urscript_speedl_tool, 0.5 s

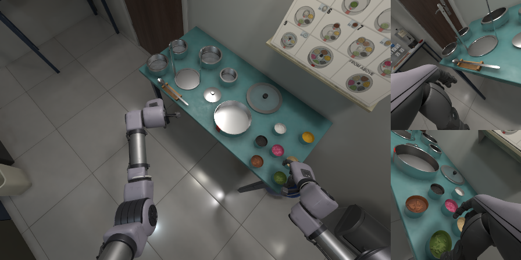R 374 781 107, 0 100 0, 24 0 97, 48, tips 15 4 124, 24 89 126, 5 44 75, -11 40 67, -27 37 60. L -155 782 380, -1 100 0, 27 0 -96, 96, tips 15 12 123, 26 -105 124, 5 -106 125, -16 -106 122, -40 -102 103. Base. Camera 1674, 0 93 36, 100 0 0

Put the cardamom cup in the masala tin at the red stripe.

speedl(in_tool([-0.006, -0.009, 0.034, 0.00, 0.00, 0.01]), a=5) # right
rq_move(129) # right
set_thumb([0.000, 0.000, 0.000]) # right
set_index([0.000, 0.000, 0.000]) # right
set_middle([0.000, 0.000, 0.000]) # right
set_ring([0.000, 0.000, -0.002]) # right
set_little([0.000, 0.000, 0.000]) # right
speedl(in_tool([0.000, 0.000, 0.000, 0.00, 0.00, 0.00]), a=5) # left
rq_move(0) # left
set_thumb([0.000, 0.000, 0.000]) # left
set_index([0.000, 0.000, 0.000]) # left
set_middle([0.000, 0.000, 0.000]) # left
set_ring([0.000, 0.000, 0.000]) # left
set_little([0.000, 0.000, 0.000]) # left
set_base([0.000, 0.000, 0.000])
